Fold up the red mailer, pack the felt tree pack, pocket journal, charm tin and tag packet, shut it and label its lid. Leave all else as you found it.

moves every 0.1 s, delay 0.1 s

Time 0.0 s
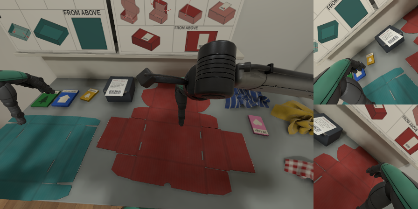C548 R519573314500600500505500600096t515488623i521606624m504606625r487607622l472604602e602539279 L412566309501600500495500400096t515512623i521394624m504394625r487393622l472396602e388578232 E503537

hold
R500497500 L500497500
R500490499e497505498 L500490499e500492499
R500482499501500500500e495504495 L500482499501500500500e500483497
R500475498e494498493 L500475498e500475496
R500472498e493494493 L500473498e498472498
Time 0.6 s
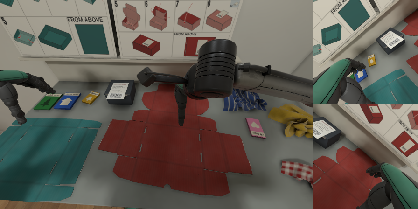C547 R519572316500600501505499600096t515488623i521606624m504606625r487607622l472604602e601545281 L413565311501600500495500400096t515512623i521394624m504394625r487393622l472396602e388579234 E503537

R499473500e493491493 L500473499e498472499
R500478501e495489492 L500477501e499475497
R500481500e497487492 L500480501e500477496
R500481500e497487492 L500480500e500477496
R500479500e496488493 L500479499e500476497
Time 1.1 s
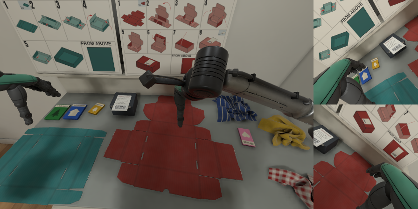C543 R519574322500600501505499600096t515488623i521606624m504606625r487607622l472604602e598554283 L413567318501600500495500400096t515512623i521394624m504394625r487393622l472396602e387578239 E503537

R500480500e496488493 L500480500e500477496
R500480500e495489493 L500480501e500477497
R500480500e494490493 L500480501e500477497
R500482500e494492492 L500482500e500477496
R500487500e494495491 L500487500499500500500e502481494
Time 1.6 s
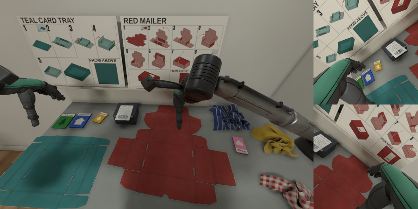C541 R519576327500600501505499600096t515488623i521606624m504606625r487607622l472604602e595561284 L413569323501600500495500400096t515512623i521394624m504394625r487393622l472396602e387579242 E503537

R500494500499500500500e494503493 Le502489496
R500499501e495506497
hold
R500499501
hold
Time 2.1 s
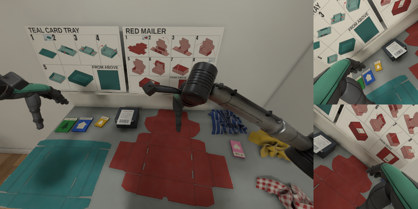C540 R520579329500600500505500600096t515488623i521606624m504606625r487607622l472604602e593566283 L413571324501600499495499400096t515512623i521394624m504394625r487393622l472396602e388580242 E503537

hold
E496510
E491526
E487537
E489533
